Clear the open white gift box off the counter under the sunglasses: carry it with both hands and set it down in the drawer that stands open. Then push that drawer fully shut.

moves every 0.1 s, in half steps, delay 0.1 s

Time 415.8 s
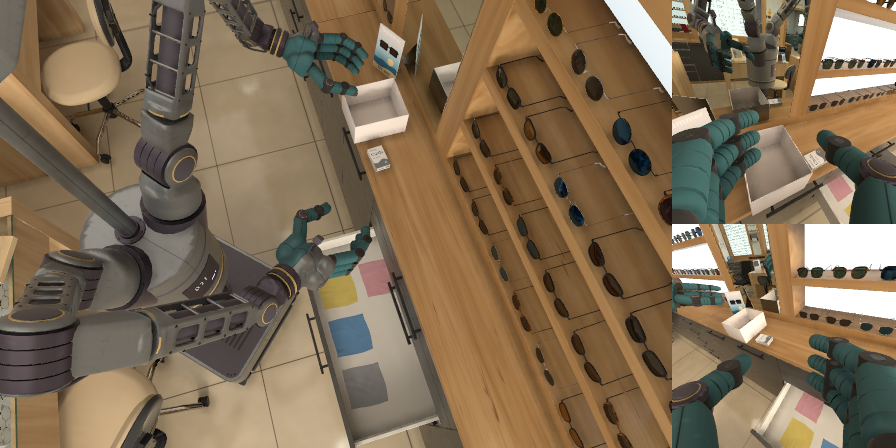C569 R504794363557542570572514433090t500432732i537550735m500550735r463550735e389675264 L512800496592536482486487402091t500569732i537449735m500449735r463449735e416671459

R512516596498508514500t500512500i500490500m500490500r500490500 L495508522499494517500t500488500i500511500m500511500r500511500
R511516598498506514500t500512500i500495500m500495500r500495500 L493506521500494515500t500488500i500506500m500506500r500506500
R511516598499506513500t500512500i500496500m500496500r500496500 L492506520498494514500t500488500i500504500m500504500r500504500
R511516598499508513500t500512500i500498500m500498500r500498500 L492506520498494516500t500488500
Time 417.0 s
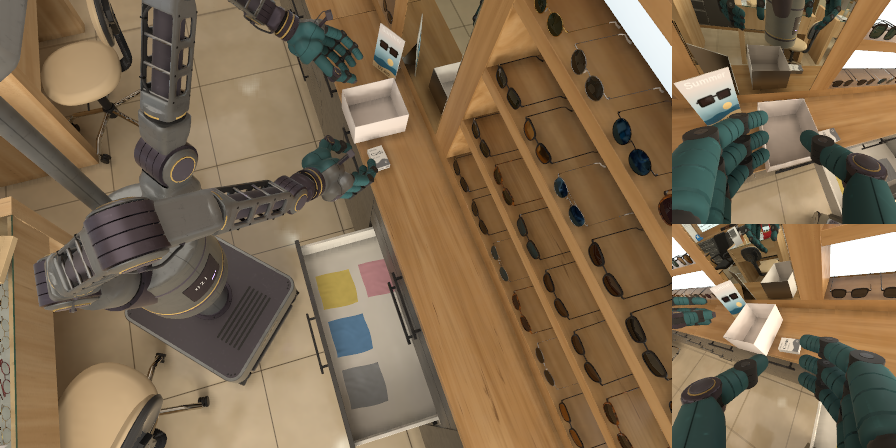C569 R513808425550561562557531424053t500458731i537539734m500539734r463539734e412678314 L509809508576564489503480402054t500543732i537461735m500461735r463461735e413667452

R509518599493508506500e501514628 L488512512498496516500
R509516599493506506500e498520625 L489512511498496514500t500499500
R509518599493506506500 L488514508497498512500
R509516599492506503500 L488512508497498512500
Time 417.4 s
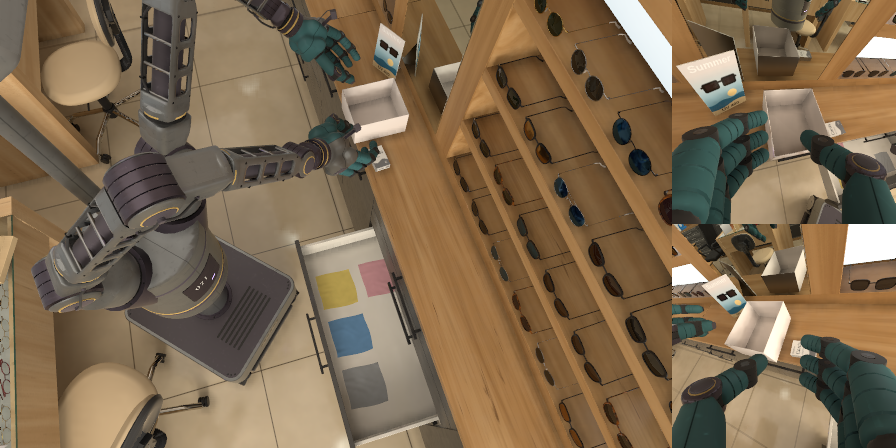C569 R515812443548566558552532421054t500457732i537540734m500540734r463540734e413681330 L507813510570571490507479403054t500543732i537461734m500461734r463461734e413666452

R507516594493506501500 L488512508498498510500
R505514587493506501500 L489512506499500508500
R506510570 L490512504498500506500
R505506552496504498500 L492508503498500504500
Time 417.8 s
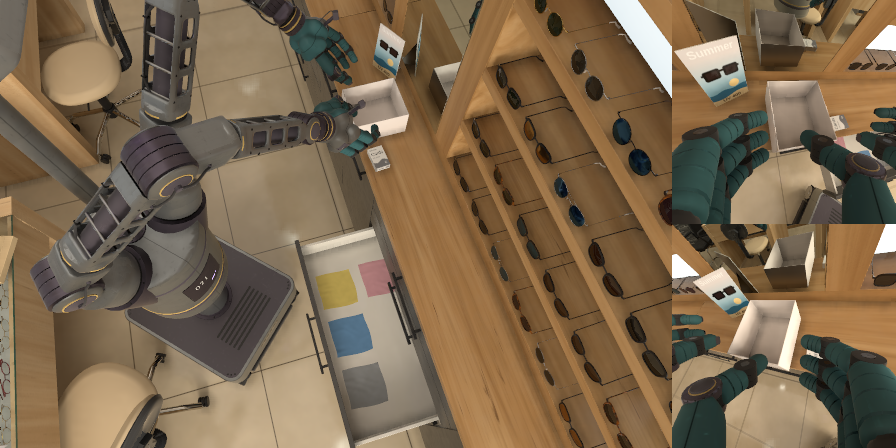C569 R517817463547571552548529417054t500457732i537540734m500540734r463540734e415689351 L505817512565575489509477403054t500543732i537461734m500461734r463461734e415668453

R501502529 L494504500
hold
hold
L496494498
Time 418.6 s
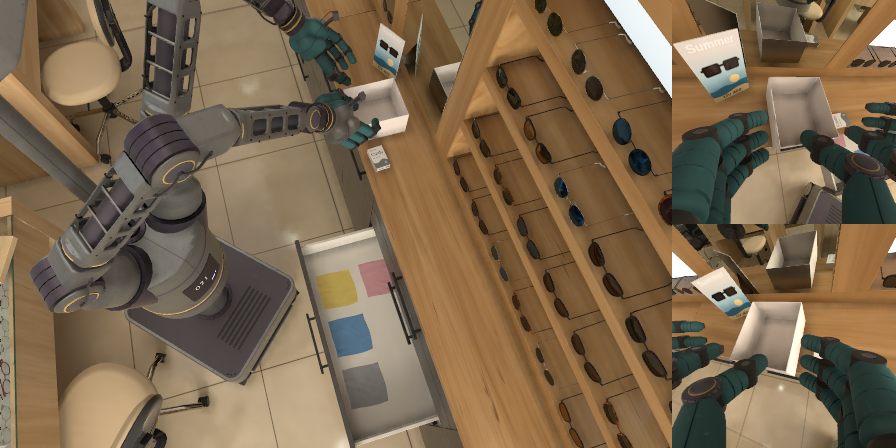C569 R518818467548571551548527417054t500457732i537540734m500540734r463540734e414690356 L505818512564576488510477403054t500543732i537461734m500461734r463461734e415668454

hold
hold
hold
R499500502t500501499 L498498499t500499500
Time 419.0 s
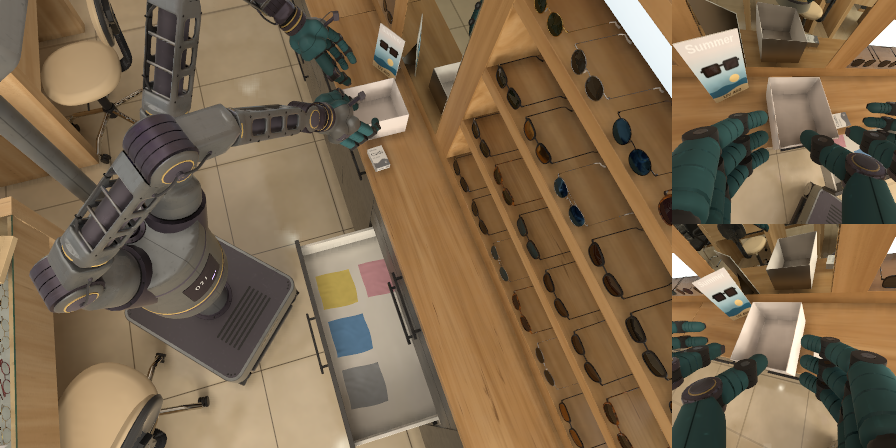C569 R517818467548571551548527416054t500457732i537540734m500540734r463540734e413690356 L505818512564576488509477403054t500543732i537461734m500461734r463461734e415668454

R508510508t500506499i500496500m500496500r500496500 L509510499t500494500i500505500m500505500r500505500
R516526513t500505500 L519526501502500501500
R530542521i500496500m500496500r500496500 L533544505502498501500t500494500
R538554524t500504500i500496500m500496500r500496500 L541556506t500494500i500505500m500505500r500505500
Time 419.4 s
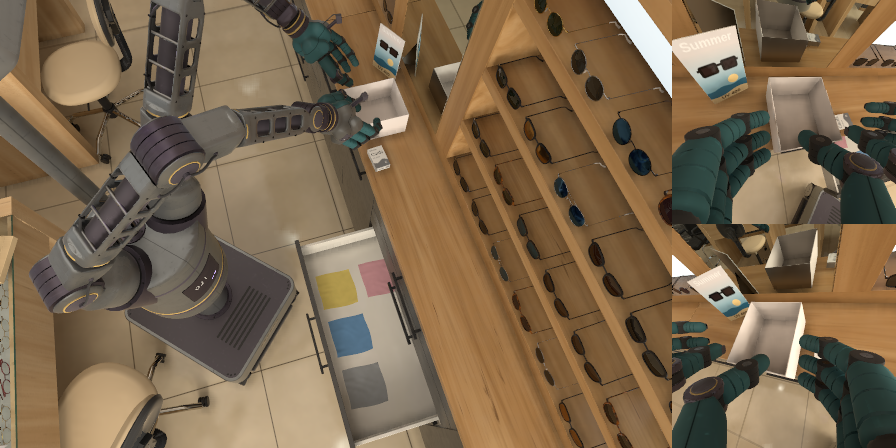C569 R521823470548572551548527416046t500462732i537537734m500537734r463537734e418696358 L509823513563577489510478403044t500538732i537465734m500465734r463465734e419671457

R542556524t500505500i500496500m500496500r500496500 L543558507502498501500t500494500i500504500m500504500r500504500
R540554519t500505500i500496500m500496500r500496500 L540554508504498502500t500494500i500504500m500504500r500504500
R534548516t500505500i500496500m500496500r500496500 L536546508t500494500i500504500m500504500r500504500
R530546510t500505500i500496500m500496500r500496500 L531544509t500495500i500504500m500504500r500504500
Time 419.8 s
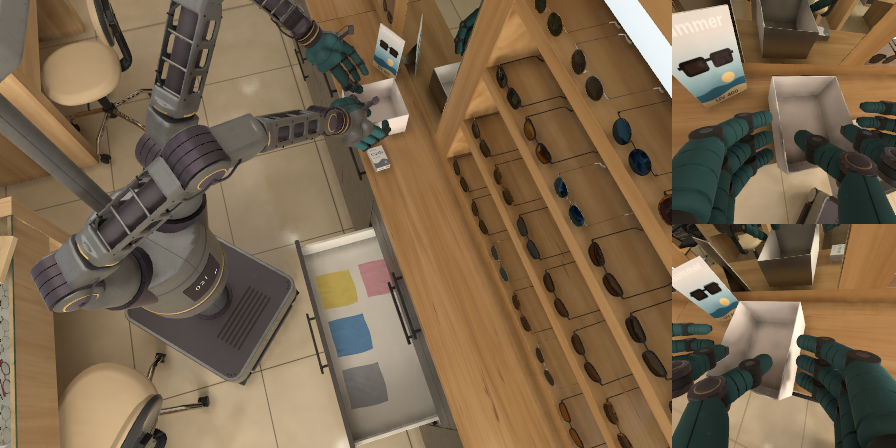C569 R529834474548572550548527416038t500466732i537533734m500533734r463533734e425706361 L517835514562577489510478403034t500532732i537469734m500469734r463469734e426677462

R531544509t500505500i500496500m500496500r500496500 L529542508t500495500i500504500m500504500r500504500e531542535
R529542508t500505500i500496500m500496500r500496500 L528540510t500495500i500504500m500504500r500504500
R525534508t500504500i500496500m500496500r500496500 L525534508t500495500i500504500m500504500r500504500
R517526505t500504500i500496500m500496500r500496500 L517526507t500495500i500504500m500504500r500504500
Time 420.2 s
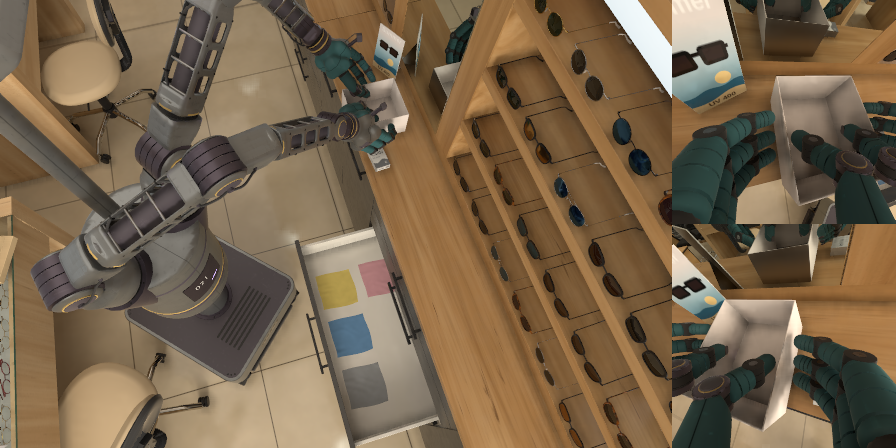C569 R537845476548572550548527416027t500472732i537527734m500527734r463527734e432720363 L525845516562578490510479403023t500525732i537474734m500474734r463474734e433687469

R508512501t500504500i500496500m500496500r500496500 L508512501t500495500i500504500m500504500r500504500
Rt500504500i500496500m500496500r500496500 Lt500495500i500504500m500504500r500504500
Rt500504500i500496500m500496500r500497501 Lt500495500i500504500m500504500r500504500
Rt500504500i500496500m500496500r500497500 Lt500495500i500504500m500504500r500504500
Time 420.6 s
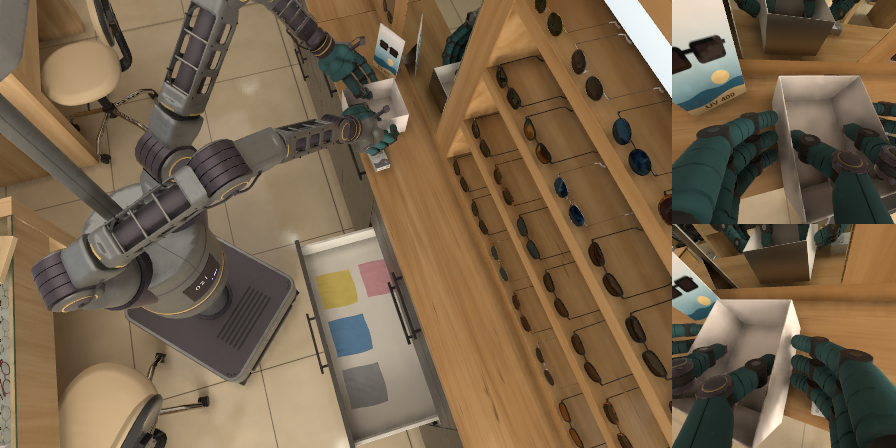C569 R538847476548572551548527416019t500476732i537523734m500523734r463523734e433723363 L526847516563577490511479403014t500520732i537478734m500478734r463478734e434688470

Rt500504500i500496500m500496500r500496500 L497496501t500495500i500504500m500504500r500504500
Rt500504500i500496500m500496500r500495500 Lt500495500i500504500m500504500r500504500
R498496499t500504500i500496500m500496500 Lt500495500i500504500m500504500r500504500
Rt500504500i500496500m500496500r500496500 Lt500496500i500504500m500504500r500504500
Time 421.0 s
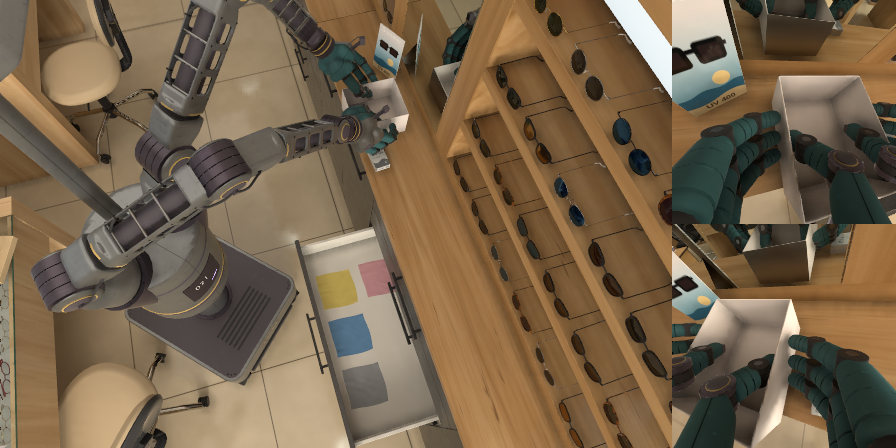C569 R538847477548571551548527416010t500480732i537519734m500519734r463519734e433722363 L526847517563577490511479403004t500515732i537483734m500483734r463483734e434688470

Rt500504500i500496500m500496500r500495500 Lt500500499i500501500m500505500r500505500
R498492499t500504500i500496500m500496500 L496494498t500498499m500501500r500501500
R496482498t500499500i500500501m500496500r500495500 L496482498t500494497i500502499m500501499r500501499
R496466500t500501500i500500499m500501500r500499500 L498466499t500491497i500503499m500501499r500501499
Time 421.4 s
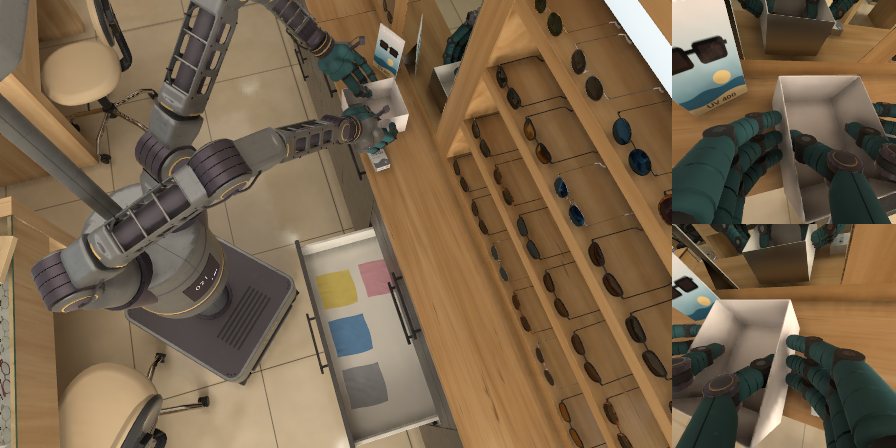C569 R539847477548571551548527416003t500483732i537515735m500515735r463515735e433723363 L526847517563577491511479403002t500515732i537484735m500485735r463485735e434688470

R496450500t500504498i500499499m500499499r500498499 L498450499t500490496i500504498m500503498r500503498
R496442498t500508497i500497499m500499499 L497444497500500500500
R496450498t500508497i500497499m500497499r500497498e504492486 L497450497t500492497m500504498
R496464498i500497499e506500492 L496464498
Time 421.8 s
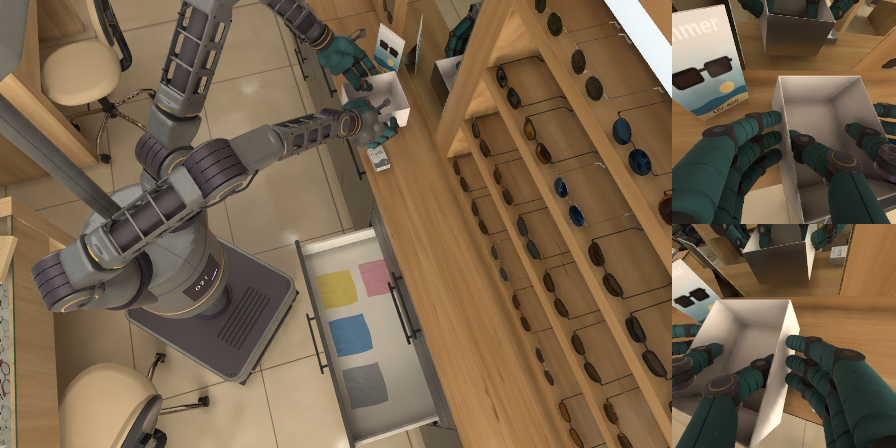C569 R538836476549571551548527416002t500484731i537515734m500515734r463514735e432717360 L526837516563577491512480403000t500513732i537484734m500484734r463485734e431682465

R497482501t500507497i500497499m500497499r500496498e506508496 L497482501
Re507512499 L497492501
R498496499
hold
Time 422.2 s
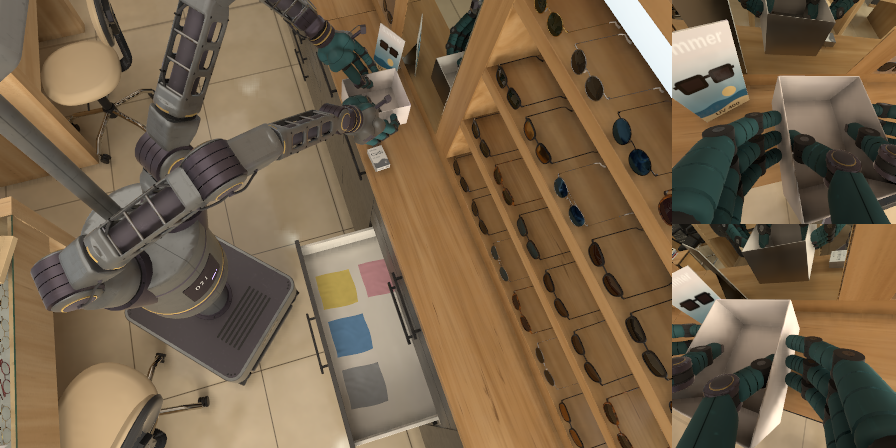C569 R538835477548572551547527416002t500484731i537515734m500515734r463514734e432717359 L526835517562578491511480403000t500513732i537484734m500484734r463484734e430681464

hold
hold
L496494498
R494494498 L494492498
hold
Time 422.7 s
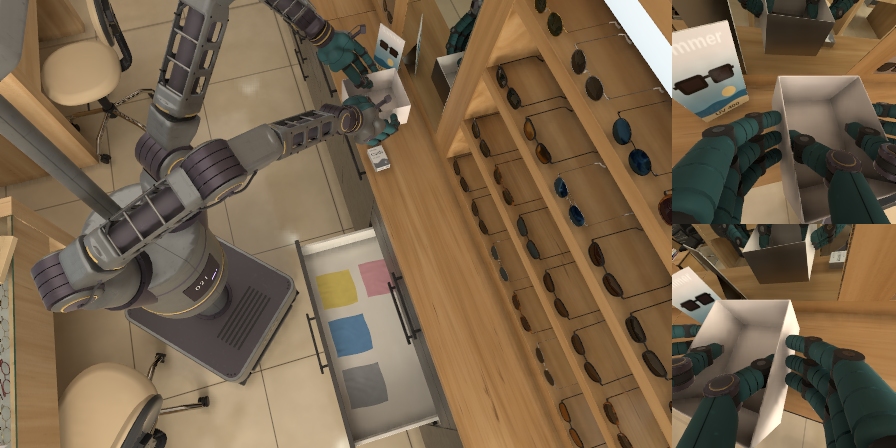C569 R538835477548571551548527416002t500484731i537515734m500515734r463514734e432716359 L526835517563577491511479403000t500513732i537484734m500484734r463484734e430680464

hold
hold
hold
R501490481 L503488482
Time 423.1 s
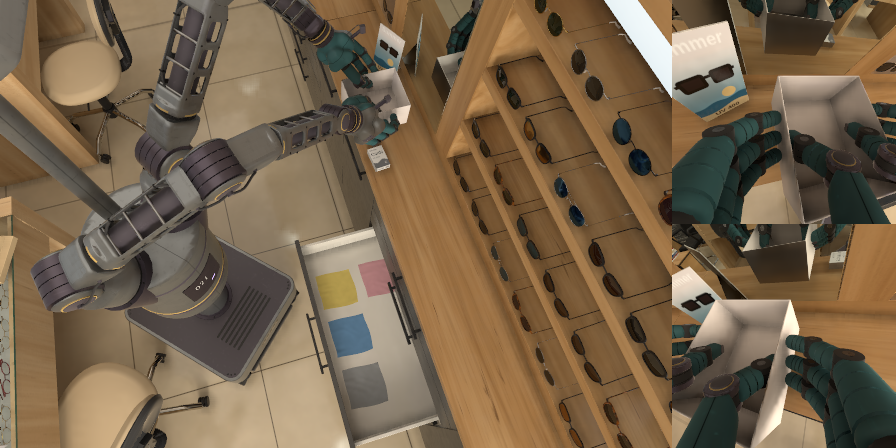C569 R538834476548571551548527416002t500484731i537515734m500515734r463514734e432716359 L526834516563577491511479403000t500513732i537484734m500484734r463484734e430680464

R506480459 L509478463
R517466433 L520466437501502498500
R523458419502502501500e518484436 L528458421501504498500
R531454409 L538454414500504500500
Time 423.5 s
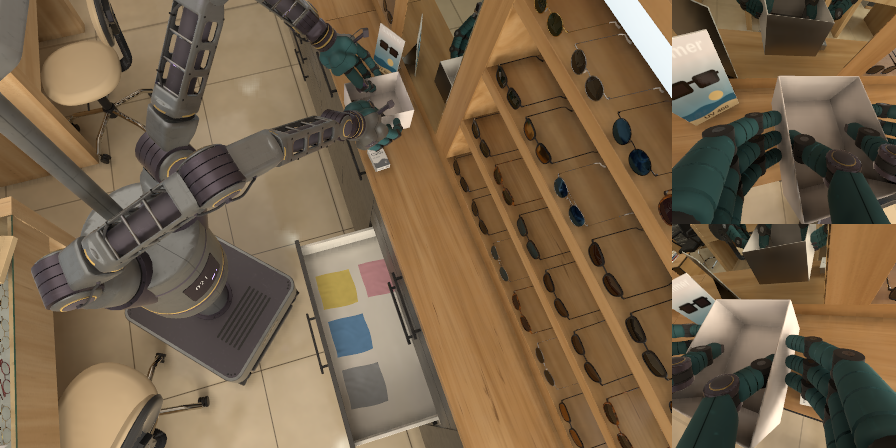C569 R542829465549571551547527416002t500484731i537515734m500515734r463514734e432711350 L530829505563577490510480403000t500513732i537484734m500484734r463484734e427675458

R535454411499504502500 L542452414499504502500
R541452411499504502500 L547450413498506499500
R540452413499504502500 L548452416498506499500
R540452413500504500500 L548454416498508499500
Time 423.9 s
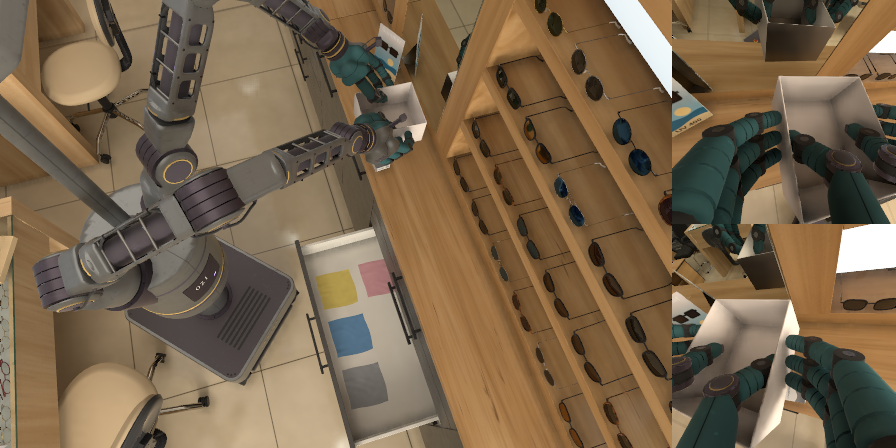C569 R550820446551571549544527414002t500484731i537515734m500515734r463514734e435707334 L539820487562577489508480402000t500513732i537484734m500484734r463484734e423669451

R539454410500504500500e511500431 L550452415498508499500
R539454410502504501500 L549454414498508499500
R539454410502506501500 L548454416
R538458408500506500500 L546458411499506497500
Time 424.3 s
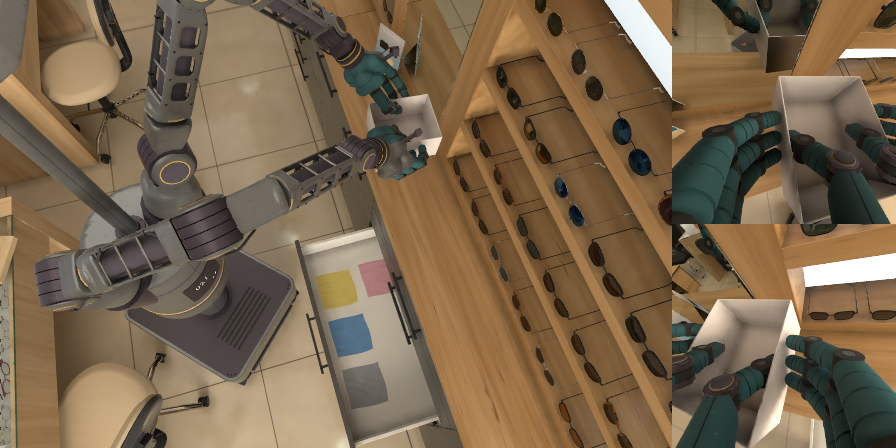C569 R559812428552571547540528413002t500484731i537515734m500514734r463514734e435705319 L550812469561578486504479402000t500513732i537484734m500484734r463484734e421666446

R535460406500504500500 L544460410501508498500
R531466405500504500500 L540464408499508497500
R530468402500506500500e500504442 L539466406498506499500
R524472400500506500500i500496499m500497499r500498500e496502442 L533470405498506499500
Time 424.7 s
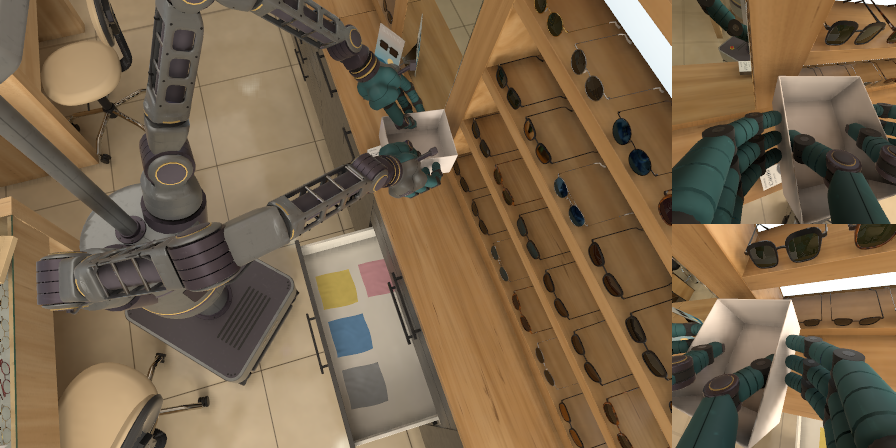C569 R566805408554571545537527411002t500484731i537515734m500514734r463514734e435704305 L559805449561578483499479402000t500513732i537484734m500484734r463484734e421665442

R519478397500506500500e496502438 L528474401499506497500
R510484394502504501500e493504432 L519482397499506497500
R504488391502504501500e489504428 L511488394499506497500
R493500391500504500500e485504427 L499498393
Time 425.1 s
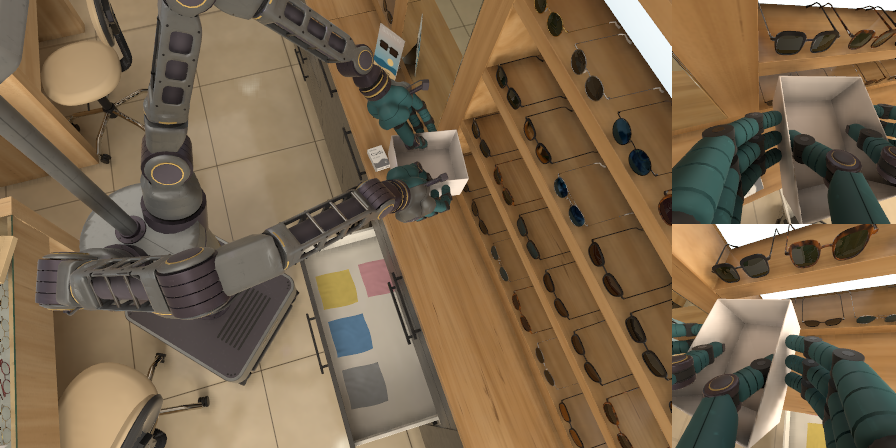C569 R569802386556571543534528410002t500484732i537514734m500514734r463514734e431703291 L563802428561577481495480402000t500513732i537484734m500484734r463484734e422664439

R484508392e483504426 L490506394498504499500
R473516393 L478514396
R466522395499500502500 L469520396
R460528399 L459526401
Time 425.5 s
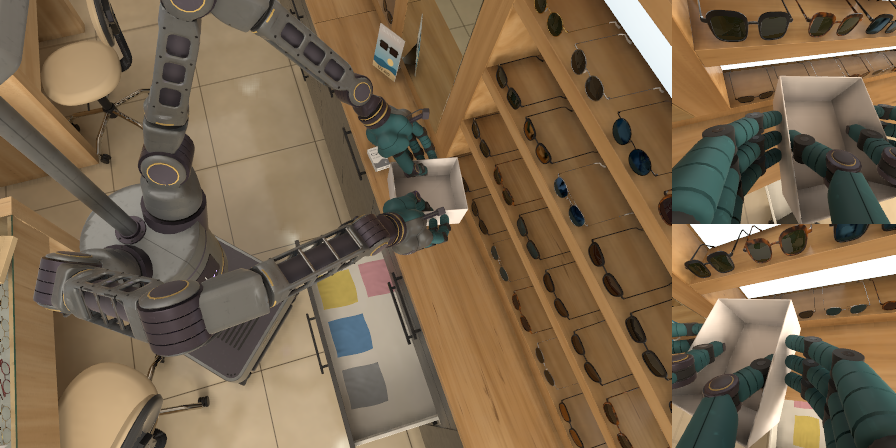C569 R565805364557571542532527409002t500484732i537514734m500514734r463513734e425701275 L560806406561577480494479402000t500513732i537485734m500484734r463484734e424663435

R455530410 L455528410
R469520444 L469516444
R485504479 L486504481
R497498503 L496496505
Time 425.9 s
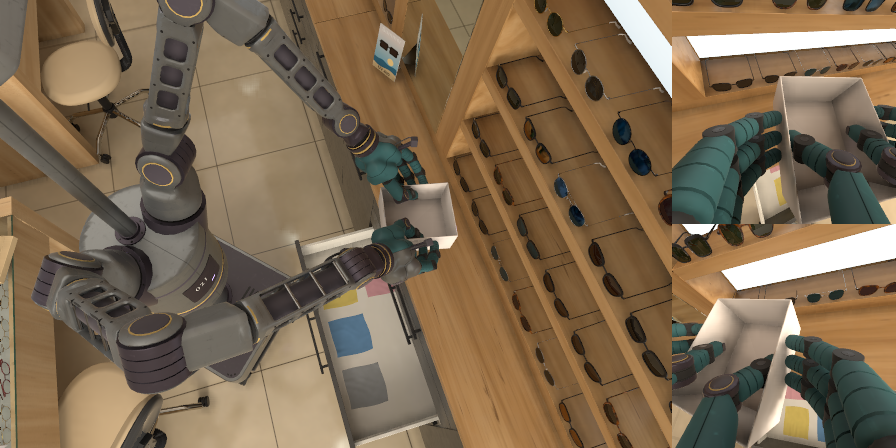C569 R559810351557571542532528409002t500484732i537514734m500514734r463513734e421702265 L554810393561577481494480402000t500513732i537485734m500484734r463484734e425663433

hold
R493500495 L493498495
R475512461e490506472 L475512461
R454528429500498500500e474510444 L454528429e523502477
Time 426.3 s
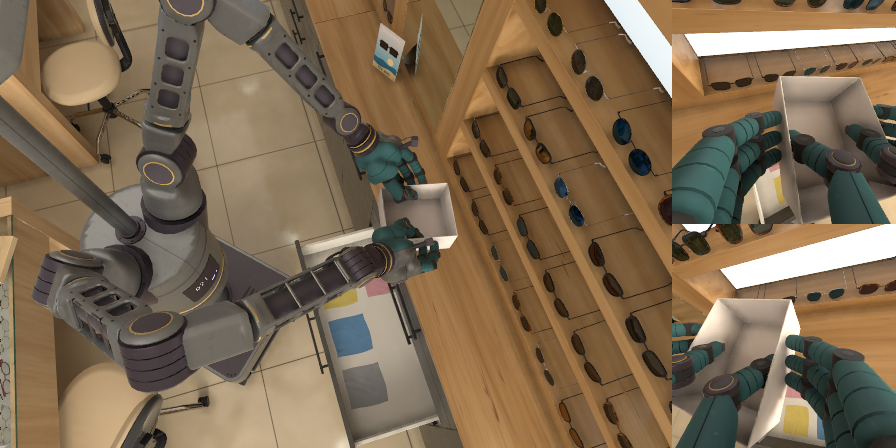C569 R557811349556572541532527409002t500484732i537514734m500514734r463513734e419701264 L553811391560577479494479402000t500513732i537485734m500484734r463484734e425663432

R442538411502496501500e466520421 L439538412501498498500e527502470
R441542413502494501500e466532415 L435540410501496498500e531506472
R442542420e465540412 L435542417500494500500
R444542421502494501500e464548409 L439542418499496502500
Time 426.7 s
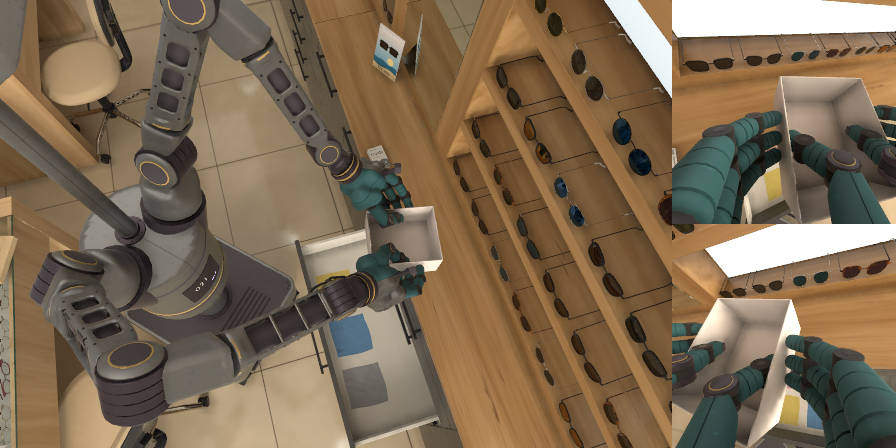C569 R547819334556571542534527410002t500483732i537515734m500514734r463513734e413702253 L542819376561577482496480402000t500513732i537485734m500484734r463484734e428663428

R451540415501492503500e461558406 L445540414497496501500
R457538411501490503500e461574401 L449540409499496502500i500502500r500505499
R463542411501490503500e461588401 L452542407499496502500
R469546413502490501500e462596404 L456544408497494501500
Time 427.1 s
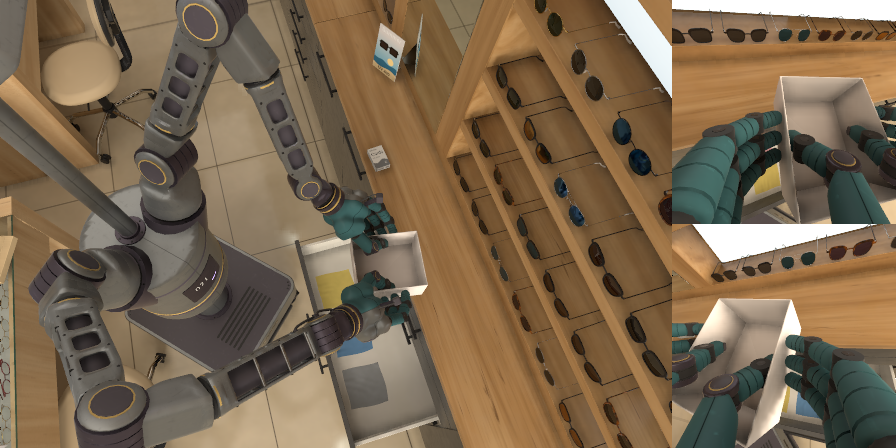C569 R537829314554571545538527411002t500483732i537515734m500514734r463513734e402714231 L530829356562577485501480402000t500513732i537485734m500484734r463484734e440666416

R469554422502490501500e464600414 L455552414497492501500
R468562431502490501500e467604423 L455560425498492499500
R465574442502490501500e472602437 L455572436498494499500
R467582454502490501500 L457580447497494501500
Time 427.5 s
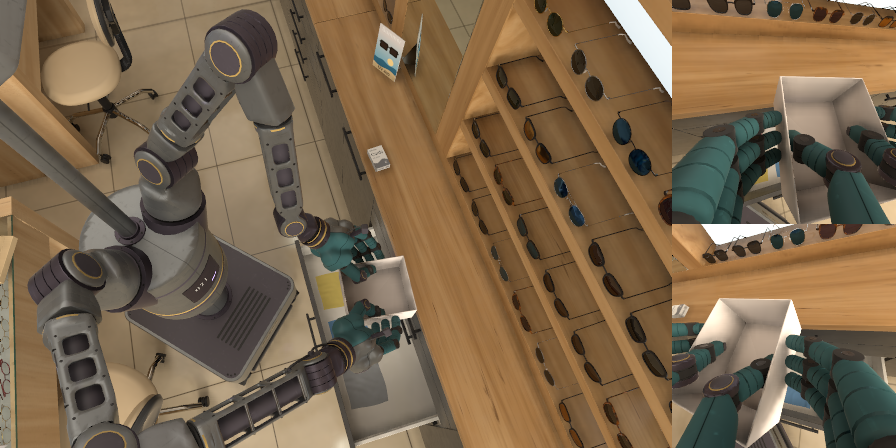C569 R530843298551572548543527414002t500484732i537515734m500514734r463513734e394731216 L520843341563577489507480402000t500513732i537485734m500484734r463484735e455675399

R468590467500492500500 L459588459497496501500
R469594474500494500500 L461592469497496501500
R470598483500494500500 L464598477
R472602489i500495498m500498499e500582485 L468600483497498501500
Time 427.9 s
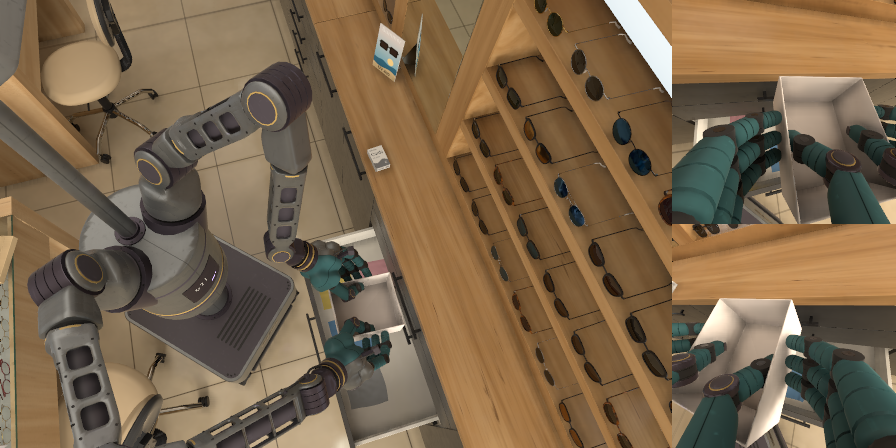C569 R524862292548571551547527416002t500484732i537515734m500514734r463514734e391749209 L512863334563577491511480403000t500512732i537485734m500484734r463484735e472692383

R476606496e506578492 L473604491
R480606502e512578498 L479606498
R484606506e513578501 L487606501
R490608509 L491608505
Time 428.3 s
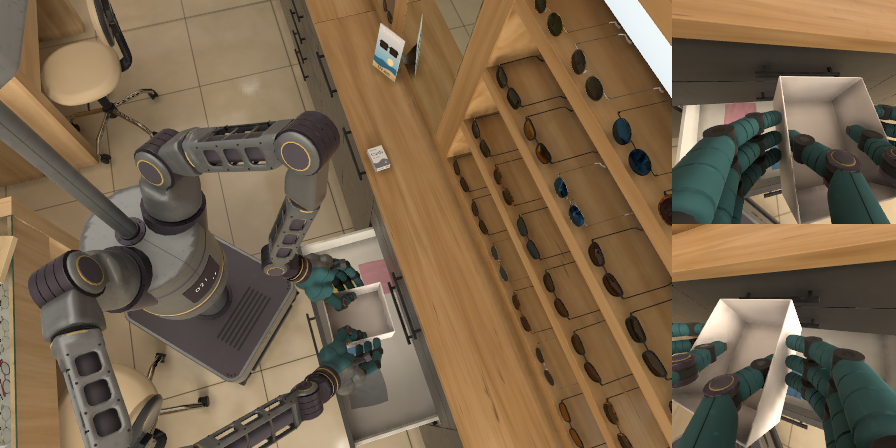C569 R521882291548571551548527417002t500484732i537515734m500515734r463514735e391761208 L508883333563577491511480403000t500512732i537484734m500484734r463484735e482709374

R498598510500500500500e521580513 L500596506
R498594514e520574515 L500592511
R504568512e521558517 L502568510
R498550510e516542513 L501548507
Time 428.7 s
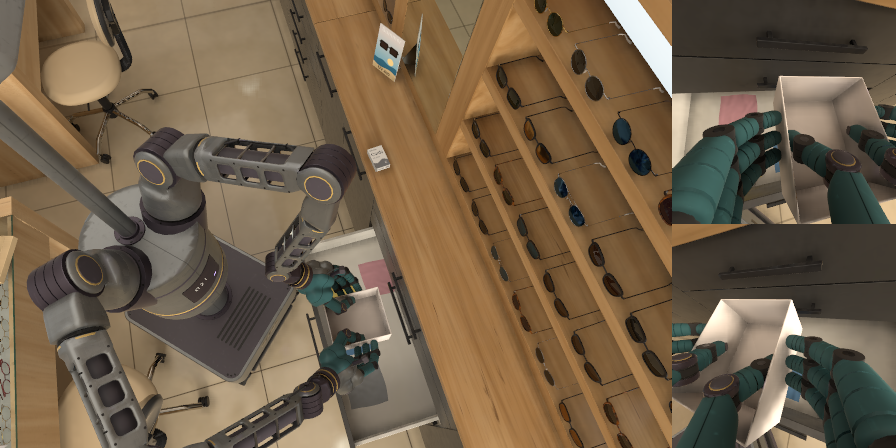C569 R520906292547571552548528417002t500484732i537515734m500515734r463514735e394781210 L508906335563577491511480403000t500512732i537484734m500484734r463484735e493736368

R502516505e511518509 L504514502
R496508505 Lt500493497r500506498
hold
hold
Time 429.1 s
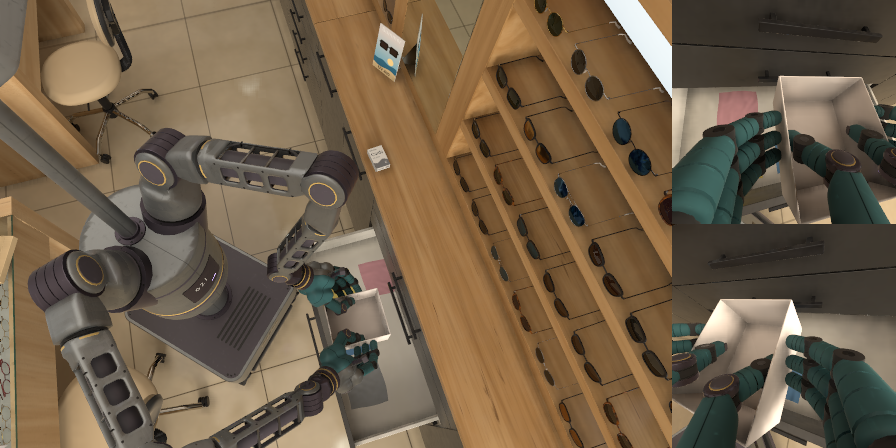C569 R521908292548571551548528417002t500484732i537515734m500515734r463514735e395783210 L508908335563577491511479403000t500512732i537484734m500484734r463484735e494739368

R501518507500498500500 L500516506500498500500
R502542510502496501500 L500538511
R505572515 L498566514502496501500
R506586518502496501500e502604527 L499580517502496501500e510582480
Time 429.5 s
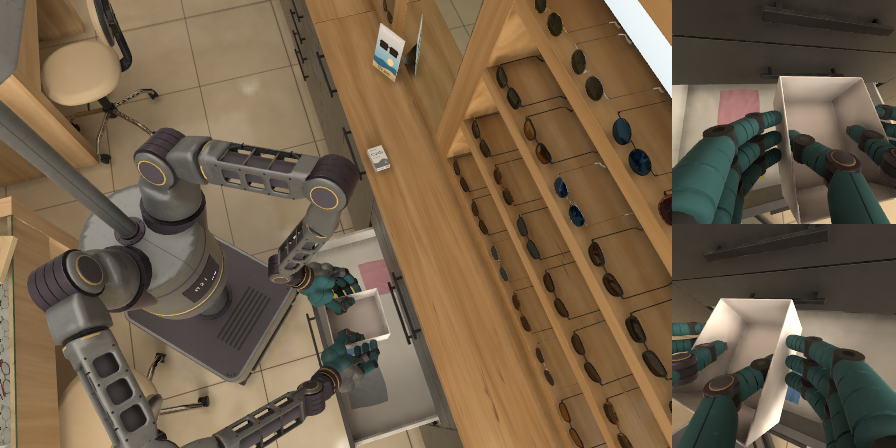C569 R521914294546571552549529418002t500484732i537515734m500515734r463514735e396787211 L508914336563577492512480403000t500513732i537485734m500484734r463484735e494743367

R509594521502496501500e504610536 L501588518502496501500e508590482
R514592519503498499500e504610543 L508588516
R523586518503498499500e513598551 L518582518501498503500
R530580517 L527574518
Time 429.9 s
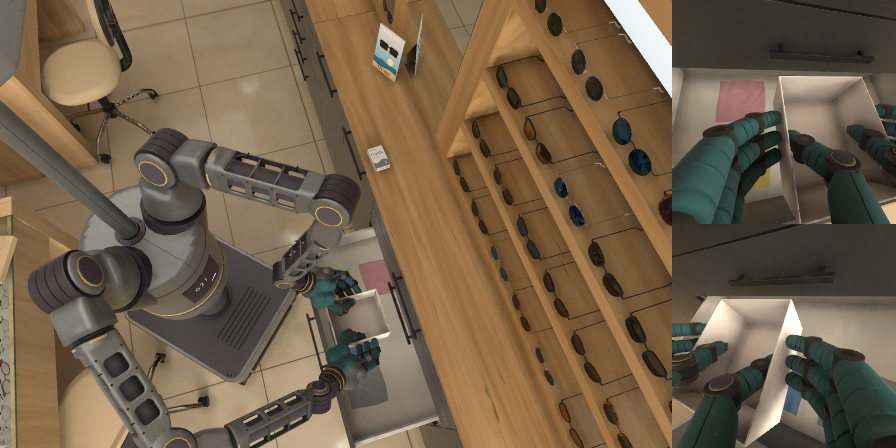C569 R525936298544570556552531420002t500484732i537515734m500515734r463514735e397814221 L511935340563578495515482403000t500513732i537484734m500484734r463484735e497765364

R537572515 L533566514499498502500
R538566513 L536564513
R532560511 L532558511
R527552509 L526550511
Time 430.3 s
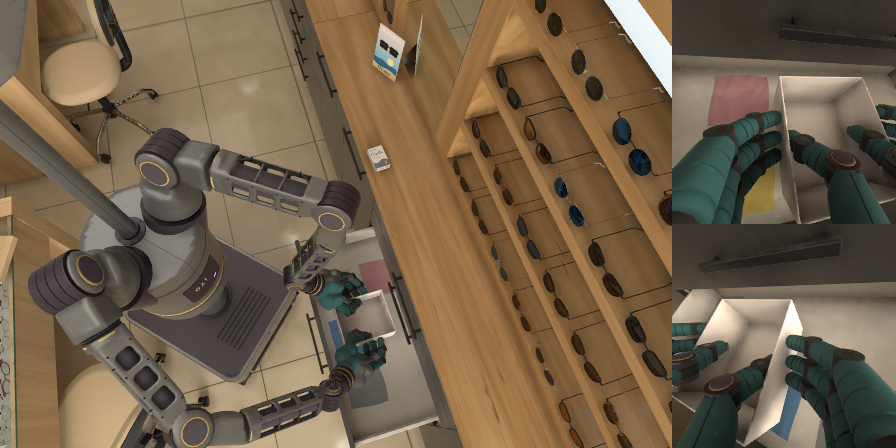C569 R532951301543570557552532421002t500484732i537515734m500515734r463514735e402829234 L518950342562578496516482403000t500513732i537484734m500484734r463484735e497777367

R515540506 L515538506
R508526501 L506526502
R502512501 L500510500
R500502500
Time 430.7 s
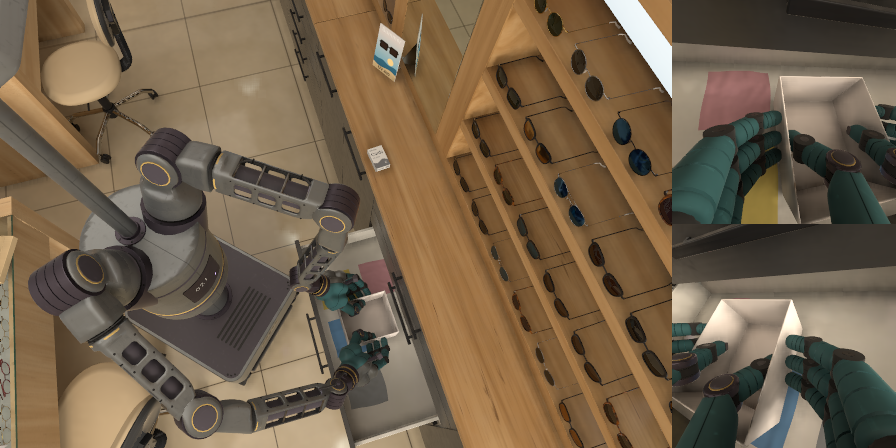C569 R535957301544570556552531420002t500484732i537515734m500514734r463514734e404835239 L520956343562578496516482403000t500513732i537485734m500484734r463485734e497782368

hold
hold
Rt500506498i500497499m500499500 L497500501500500500500t500495498m500503499r500504498
Rt500502499i500499500r500499500 Lt500498500i500501500m500501500r500501500
Rt500499500i500501500m500501500r500501500 Lt500501500i500499500m500499500r500499500
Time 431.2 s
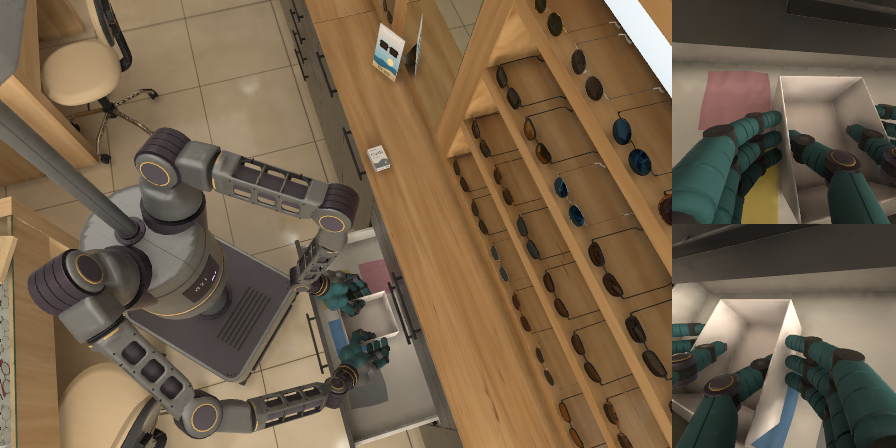C569 R535957301545570555551531420002t500484732i537514734m500514734r463514734e404834239 L520956343562578496516482403000t500513732i537485734m500484734r463485734e497782368

Rt500499500i500502500m500502500r500502500 Lt500501500i500498500m500498500r500498500
Rt500498500i500503500m500503500r500502500 Lt500502499i500497500m500497500r500498500
Rt500498500i500503500m500503500r500503500 Lt500502499i500497500m500497500r500497500
Rt500494499i500506500m500506500r500507500 Lt500507499i500494500m500494500r500494500
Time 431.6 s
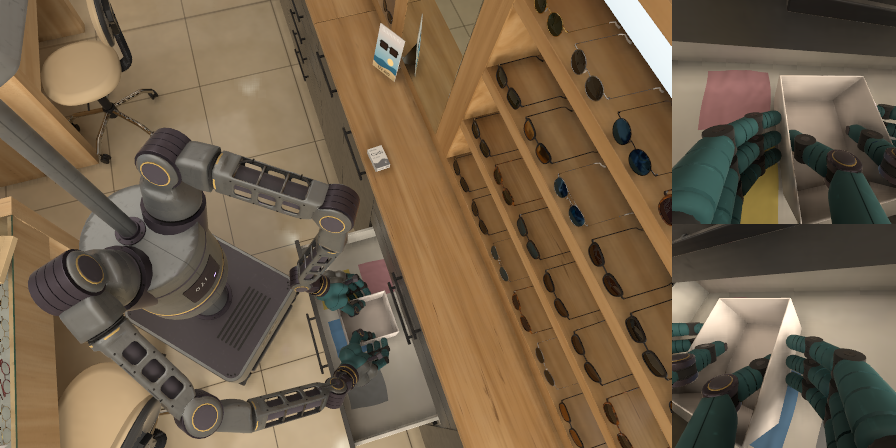C569 R535958301544570556551531420006t500482732i537516734m500516734r463515735e404835240 L520956343562578496516482403003t500515732i537483735m500483734r463483734e497783368

Rt500489500i500511501m500511501r500512500 Lt500514500i500490500m500489500r500489500
Rt500488500i500511501m500512501r500512500 Lt500516500i500488500m500487500r500487500
Li500492500m500491500r500492500
Ri500504500m500504500 Lm500497500r500497500
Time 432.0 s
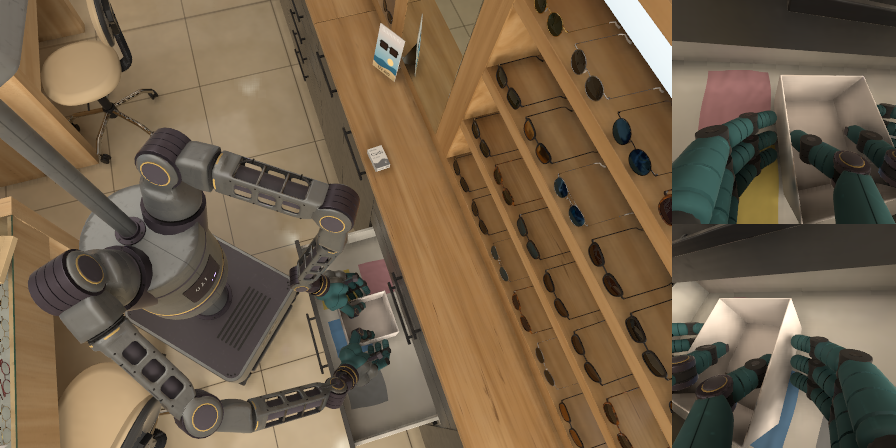C569 R535958301544570555551531420028t500471732i537527735m500527735r463527734e404835240 L520956343562578496516482403028t500528732i537472735m500471734r463471734e497783368

Lm500501501
R496492500t500499500 L498494499
R488478497 L490480498
R477458493e487468462 L479462493
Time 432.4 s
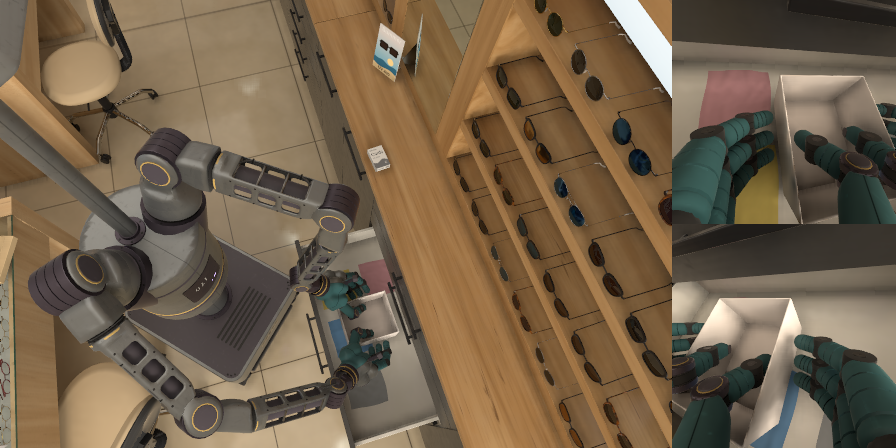C569 R534957301544570555551531420033t500468732i537530735m500530735r463529735e403834238 L520956343562578496516482403034t500532732i537470735m500470735r463470734e497782368

R463438489e478448443 L467442491
R455424483500500500500e474434433 L462428488
R451418473500502500500e466428430 L458420487e495440476
R448418459499502497500e459426431 L456414486
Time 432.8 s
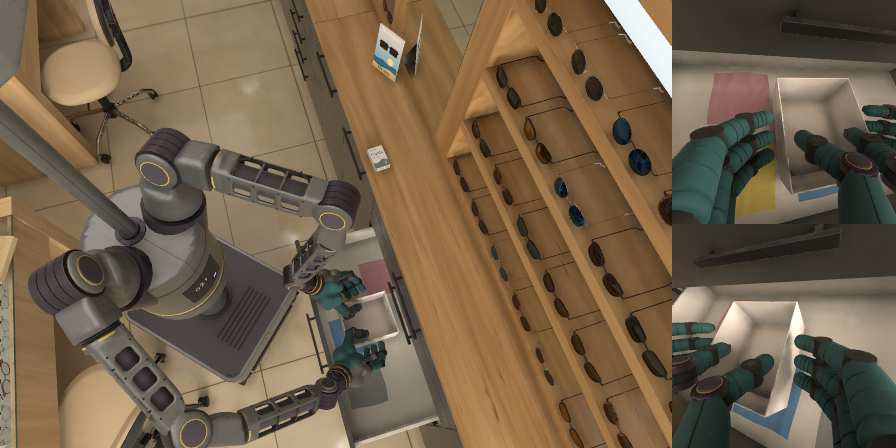C569 R527945298546571554550529418033t500468732i537530735m500530735r463529735e398818223 L513944341562578495516482403033t500532732i537470735m500471735r463470734e497770366

R446424443499504497500 L454410485
R445430434497506497500 L454406485
R444436427496508498500 L458412487
R444438425494508498500 L463420489
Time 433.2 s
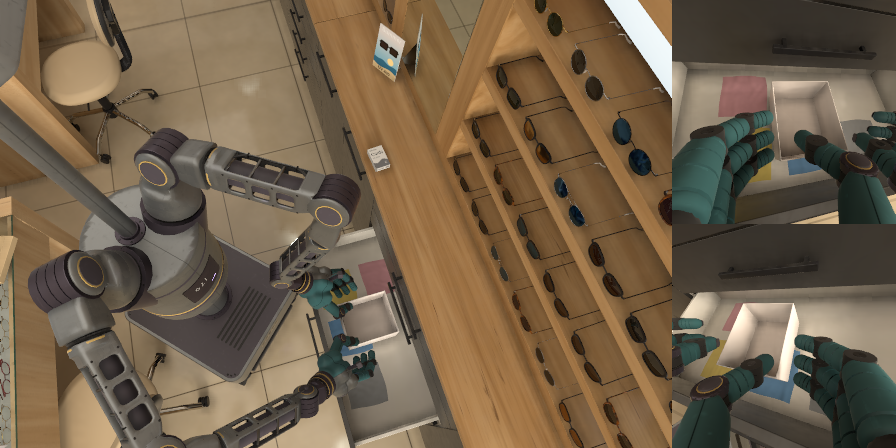C569 R516930286552571548546525415033t500468732i537530735m500530735r463529735e388797209 L504925339562579495516482403033t500532732i537470735m500471735r463470734e495755363

R441446423495510496500e446426458 L472438490
R434456423495510496500 L481456494
R428472423493512495500 L491476496
R423482425493512495500
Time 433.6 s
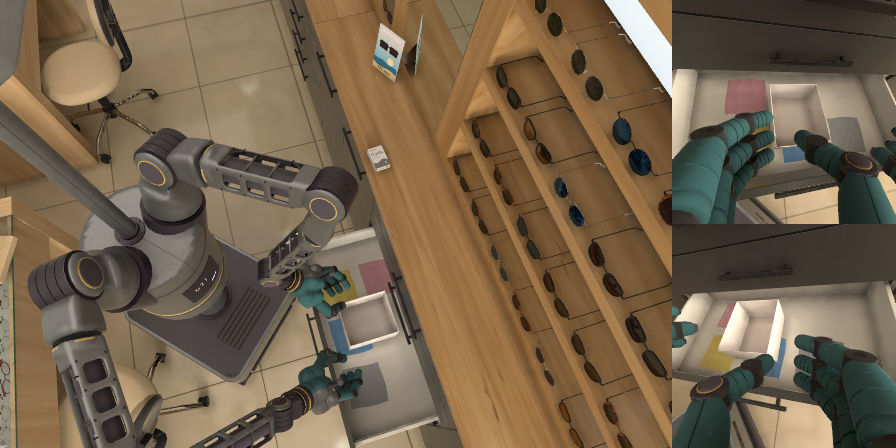C569 R505920271557571541539520410033t500468732i537530735m500530735r463529735e381782203 L499915337562578496516482403033t500532732i537470735m500471735r463470734e494748362

R421492428493512495500e450454479
R420500426492514494500e455462483 Le501502498
R421512428492516494500e460480486
R426532433491516496500e470502490
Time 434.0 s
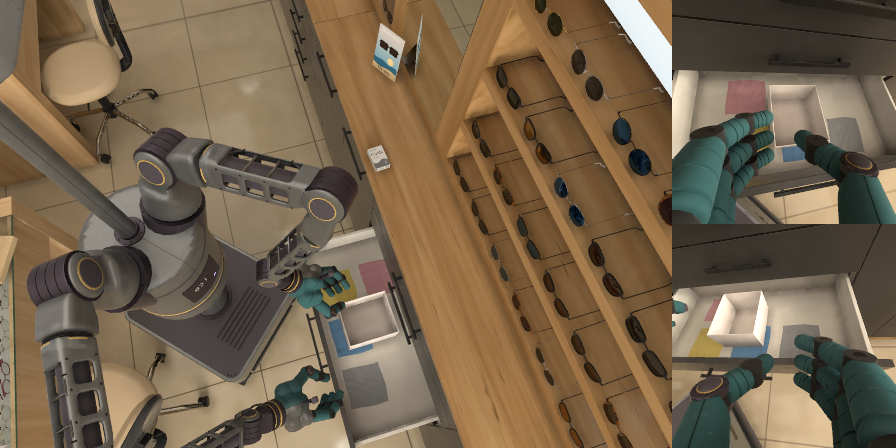C569 R489918255565570531531513406033t500468732i537530735m500530735r463529735e372768199 L499914337562578496516482403033t500532732i537470735m500471735r463470734e494747362

R448556448492516494500 L499496502
R466588467492516494500
R491600485492514494500e537588515
R508600497491512496500e543596522
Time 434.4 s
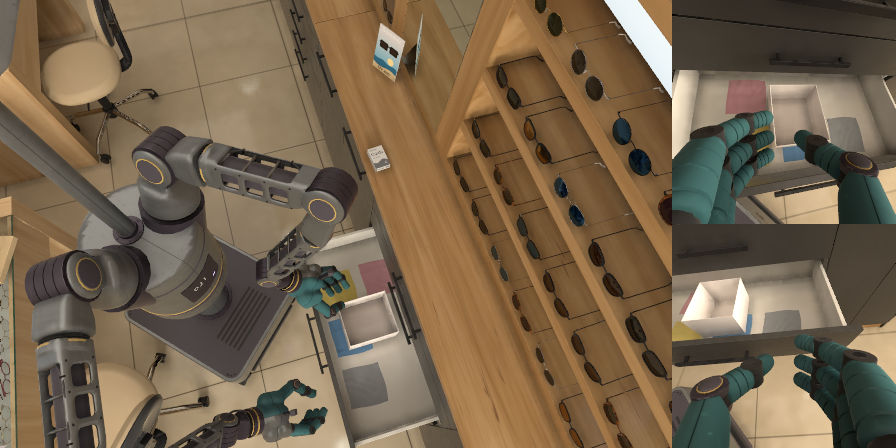C569 R477932243571568518519506402033t500468732i537530735m500530735r463529735e369778199 L498914337562578496516482403033t500532732i537470735m500471735r463470734e494748362

R513598505492510499500e545594527
R514586508492510499500e543586531
R510572508494508500500
R508550506496506500500
